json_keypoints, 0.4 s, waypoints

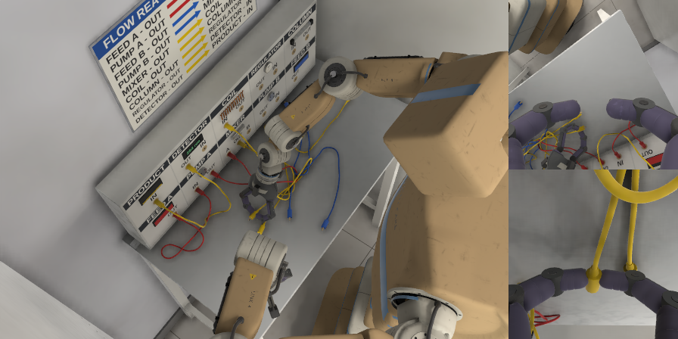R 469 -61 18, 16 43 -89, -94 35 1, 7, tips 0 -12 130, 0 12 130. L 334 181 231, 9 -11 -99, 77 64 0, 22, tips 0 20 130, 0 -19 131. Base. Camera 134 492 1390, 25 -44 -86, -93 -35 -9
{"right": {"points": [450.2, -112.8, 124.5, 481.9, -66.3, 17.6, 456.3, -56.6, 17.7], "thumb": [0.0, -11.8, 129.6], "index": [0.0, 12.2, 130.0]}, "left": {"points": [323.2, 194.0, 349.9, 350.3, 194.6, 231.1, 318.2, 167.6, 231.0], "thumb": [0.0, 19.5, 129.7], "index": [0.0, -19.0, 130.8]}, "base": [0.0, 0.0, 0.000]}

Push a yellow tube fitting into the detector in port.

{"right": {"points": [447.4, -115.5, 197.3, 487.9, -78.9, 90.0, 474.4, -64.2, 91.8], "thumb": [0.0, 7.6, 115.0], "index": [0.0, -18.1, 105.5]}, "left": {"points": [322.7, 193.7, 350.1, 350.0, 194.4, 231.3, 317.8, 167.4, 231.2], "thumb": [0.0, 20.2, 129.9], "index": [0.0, -18.8, 130.7]}, "base": [0.0, 0.1, 0.000]}
